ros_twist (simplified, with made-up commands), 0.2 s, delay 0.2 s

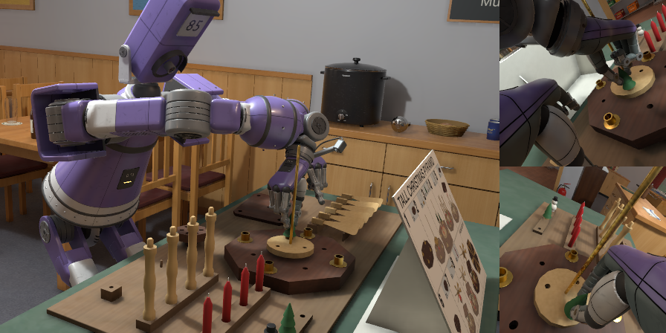R 547 63 96, 13 -2 -99, 5 -100 3, 4, tips 16 34 124, 16 61 125, 7 45 66, -10 41 59. L 496 197 108, 24 -10 -97, -90 35 -26, 72, tips 15 12 123, 15 -106 124, 6 -44 74, -10 -40 66. Base. Camera 1173 -797 485, -64 73 -25, 74 67 6

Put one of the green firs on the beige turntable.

right_twist: {linear: {x: 0.000, y: 0.000, z: 0.000}, angular: {x: 0.00, y: 0.00, z: 0.00}}
right_gripper: {position: 0.003}
right_thumb: {thumb_x: -0.005, thumb_y: -0.035, thumb_z: 0.005}
right_index: {index_x: -0.001, index_y: 0.031, index_z: 0.005}
right_middle: {middle_x: 0.000, middle_y: 0.000, middle_z: 0.000}
right_ring: {ring_x: 0.000, ring_y: 0.000, ring_z: 0.000}
left_twist: {linear: {x: 0.000, y: 0.000, z: 0.000}, angular: {x: 0.00, y: 0.00, z: 0.00}}
left_gripper: {position: 0.072}
left_thumb: {thumb_x: 0.000, thumb_y: 0.000, thumb_z: 0.000}
left_index: {index_x: 0.000, index_y: 0.000, index_z: 0.000}
left_middle: {middle_x: 0.000, middle_y: 0.000, middle_z: 0.000}
left_ring: {ring_x: 0.000, ring_y: 0.000, ring_z: 0.000}
cmd_vel: {linear: {x: 0.000, y: 0.000}, angular: {z: 0.00}}
